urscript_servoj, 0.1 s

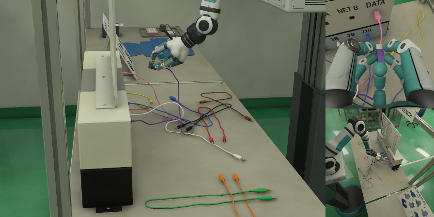R joints -27 57 110 -123 41 -53, 637 139 206, 71 -25 -66, -69 -42 -58, 24, tips 0 -25 147, 23 -8 147, 10 11 147, 13 -17 93, -9 -7 144. Torso joints 970. Base. Camera 843 1965 716, -12 -93 -35, -99 12 0
servoj([-0.4697, 0.9930, 1.9249, -2.1545, 0.7167, -0.9300])
rq_move(216)
set_thumb([0.000, -0.025, 0.147])
set_index([0.023, -0.008, 0.147])
set_middle([0.010, 0.011, 0.147])
set_ring([0.013, -0.017, 0.093])
set_little([-0.009, -0.007, 0.144])
set_torso([0.970])
set_base([0.000, 0.000, 0.0000])

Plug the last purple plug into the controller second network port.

servoj([-0.4614, 1.0169, 1.8394, -2.1857, 0.6613, -1.0172])
rq_move(240)
set_index([0.023, -0.007, 0.147])
set_middle([0.000, 0.001, 0.139])
set_ring([0.013, -0.017, 0.094])
set_little([0.003, 0.001, 0.135])
set_base([0.000, 0.000, -0.0001])
